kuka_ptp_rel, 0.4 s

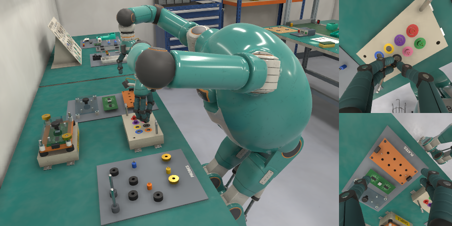R joints 105 99 -58 128 110 -94 -77, 390 -293 940, 0 0 -100, -71 71 0, 110, tips 0 -64 146, 12 63 147, -12 63 147. L joints 127 45 -82 117 -81 85 -30, 391 13 874, 4 6 -100, -64 -77 -7, 4, tips 0 10 145, 12 -11 146, -12 -11 146. Torso joints 365. Base. Camera 520 891 1347, -21 -86 -46, -96 26 -5

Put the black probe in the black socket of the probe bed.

R: PTP_REL {A1 -0.10, A2 0.13, A3 -0.03, A4 -0.02, A5 -0.01, A6 0.10, A7 -0.17}
R: GRIP(109.7)
L: PTP_REL {A1 0.10, A2 -1.01, A3 -1.08, A4 -0.39, A5 -0.53, A6 -0.96, A7 0.47}
L: GRIP(0.0)
L: SET_index({index_x 0.0, index_y 1.2, index_z 0.0})
L: SET_middle({middle_x 0.0, middle_y 1.1, middle_z -0.2})
